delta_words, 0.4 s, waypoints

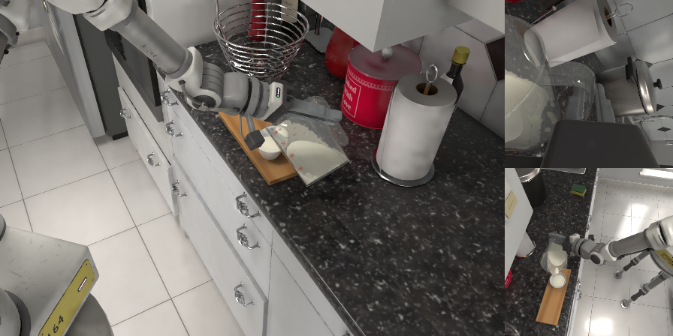R 151 542 679, 93 35 11, 36 -82 -45, 10. Camera 1649, 1 71 71, 100 -1 0

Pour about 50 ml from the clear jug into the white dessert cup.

R left 1 up 1 away 1 tipright 1 close 9
